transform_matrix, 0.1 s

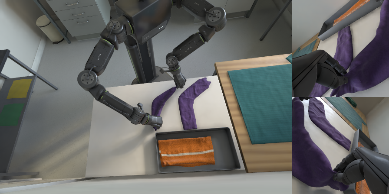R 517 -326 55, -1 -1 -100, 65 76 -2, 0, tips 12 30 105, 19 40 105, 4 42 107, -11 38 102, -23 39 92. L 418 -65 55, -2 0 -100, -99 11 2, 1, tips 12 -29 105, 19 -42 105, 4 -43 105, -11 -38 102, -24 -40 92. Base. Camera 744 -438 959, -41 16 -90, 61 78 -13
right matrix: -0.760 0.650 -0.011 0.517 0.650 0.760 -0.015 -0.326 -0.001 -0.018 -1.000 0.055; gripper: 0.000; thumb: 0.012 0.030 0.105; index: 0.019 0.040 0.105; middle: 0.004 0.042 0.107; ring: -0.011 0.038 0.102; little: -0.023 0.039 0.092
left matrix: -0.107 -0.994 -0.018 0.418 -0.994 0.107 0.003 -0.065 -0.001 0.018 -1.000 0.055; gripper: 0.001; thumb: 0.012 -0.029 0.105; index: 0.019 -0.042 0.105; middle: 0.004 -0.043 0.105; ring: -0.011 -0.038 0.102; little: -0.024 -0.040 0.092
base: 0.000 0.000 0.000

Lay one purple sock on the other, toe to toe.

right matrix: -0.765 0.644 -0.012 0.520 0.644 0.765 -0.014 -0.319 0.000 -0.018 -1.000 0.060; thumb: 0.014 0.049 0.098; index: 0.017 0.031 0.101; middle: 0.004 0.035 0.103
left matrix: -0.108 -0.994 -0.017 0.420 -0.994 0.107 0.003 -0.058 -0.001 0.018 -1.000 0.060; gripper: 0.000; thumb: 0.014 -0.048 0.098; index: 0.017 -0.033 0.102; middle: 0.004 -0.038 0.103; ring: -0.011 -0.039 0.102
